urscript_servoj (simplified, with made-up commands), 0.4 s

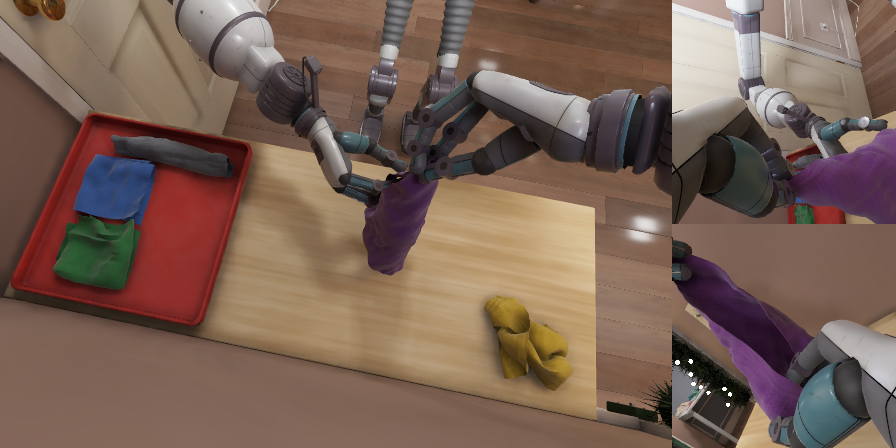R joints 80 64 -71 116 118 -2 33, 689 -92 162, 0 98 -20, 100 -1 0, 13, tips 21 41 153, 30 75 155, 6 75 154. L joints 121 27 -73 80 131 -78 -110, 767 -80 363, 31 -56 -77, 87 49 -1, 0, tips 20 -51 154, 31 -63 155, 7 -61 153. Torso joints 401. Base. Camera 980 -177 765, -29 -1 -96, -14 99 3
right: servoj([1.4049, 1.1226, -1.2379, 2.0290, 2.0599, -0.0341, 0.5737])
right: rq_move(226)
right: set_thumb([0.021, 0.041, 0.153])
right: set_index([0.030, 0.075, 0.155])
right: set_middle([0.006, 0.075, 0.154])
left: servoj([2.1060, 0.4703, -1.2720, 1.3891, 2.2855, -1.3527, -1.9169])
left: rq_move(255)
left: set_thumb([0.020, -0.051, 0.154])
left: set_index([0.031, -0.063, 0.155])
left: set_middle([0.007, -0.061, 0.153])
set_torso([0.401])
set_base([0.000, 0.000, 0.0000])

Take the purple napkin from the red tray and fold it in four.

right: servoj([1.2195, 1.0848, -0.9955, 2.0058, 1.9982, -0.1683, 0.5810])
right: set_index([0.030, 0.076, 0.155])
right: set_middle([0.006, 0.074, 0.154])
left: servoj([2.1074, 0.4698, -1.2715, 1.3889, 2.2856, -1.3539, -1.9173])
left: set_thumb([0.026, -0.089, 0.136])
left: set_index([0.028, -0.037, 0.143])
left: set_middle([0.006, -0.051, 0.148])
